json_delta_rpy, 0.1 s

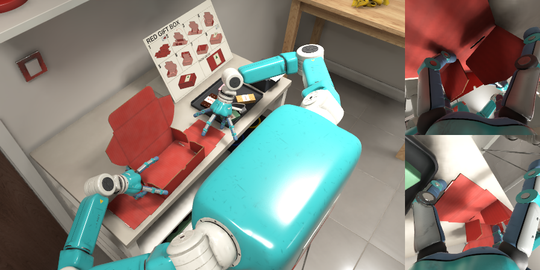R 384 -214 923, -1 50 -86, -3 86 50, 123, tips 0 -64 123, 98 0 107, 0 73 123, -98 0 106. L 409 111 926, -6 -73 -68, 99 2 -10, 126, tips 0 94 109, 45 0 123, 0 -84 118, -84 0 117. Base. Camera -148 447 1901, 43 -48 -76, -76 -65 -2

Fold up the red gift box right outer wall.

{"right": {"position": {"x": -0.4, "y": 2.9, "z": -0.2}, "grip": 0.99, "thumb": {"thumb_x": 0.0, "thumb_y": 1.2, "thumb_z": 0.1}}}
